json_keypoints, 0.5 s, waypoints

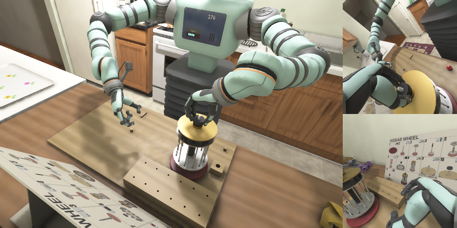R 555 -3 150, -26 74 -62, 96 24 -11, 26, tips 13 13 91, 14 66 92, 5 37 62. L 525 187 219, 0 -1 -100, 18 98 -1, 24, tips 13 -20 104, 18 -57 106, 3 -57 105. Base. Camera 914 286 541, -71 -34 -62, -48 87 7
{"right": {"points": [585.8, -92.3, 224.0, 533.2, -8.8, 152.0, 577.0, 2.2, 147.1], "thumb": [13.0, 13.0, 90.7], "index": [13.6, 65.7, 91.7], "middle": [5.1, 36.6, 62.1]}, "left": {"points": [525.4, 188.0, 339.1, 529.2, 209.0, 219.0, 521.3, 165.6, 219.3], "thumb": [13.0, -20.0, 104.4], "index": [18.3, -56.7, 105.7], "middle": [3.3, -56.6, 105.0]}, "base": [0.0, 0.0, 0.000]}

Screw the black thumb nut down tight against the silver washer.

{"right": {"points": [585.4, -92.7, 224.1, 532.8, -9.2, 152.3, 576.4, 1.8, 147.4], "thumb": [13.2, 12.5, 90.7], "index": [13.6, 65.6, 91.7], "middle": [5.1, 36.7, 61.6]}, "left": {"points": [524.8, 186.0, 340.6, 528.5, 199.3, 220.5, 520.4, 171.4, 220.7], "thumb": [11.9, -27.9, 102.4], "index": [17.3, -49.6, 103.7], "middle": [3.3, -53.6, 104.0]}, "base": [0.0, -0.1, 0.000]}
